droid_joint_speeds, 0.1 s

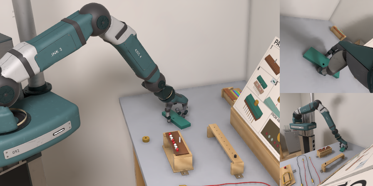R joints -86 64 83 -5 13, 82 664 15, -14 3 -99, 25 97 0, 32, tips 15 14 124, 15 80 126, 6 43 74. Torso joints 751. Base. Camera 1064 -379 837, -67 59 -44, 68 73 -6

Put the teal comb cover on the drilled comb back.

[0.00, 0.00, 0.00, 0.00, 0.00, 0.74, 0.000, 0.000, 0.000, 0.000, 0.000, 0.000, 0.000, 0.000, 0.000, 0.000, 0.000, 0.000, 0.00]
